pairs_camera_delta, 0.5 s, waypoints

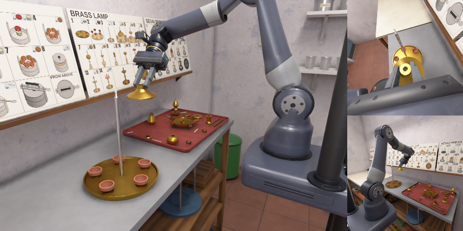R -107 -107 800, -30 88 -36, -90 -14 40, 30. Base. Camera 427, 0 -95 -31

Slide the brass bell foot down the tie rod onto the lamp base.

position x=-18 y=-34 z=-90 rotation rx=-0.5 ry=-0.6 rz=+0.2 grip=-30
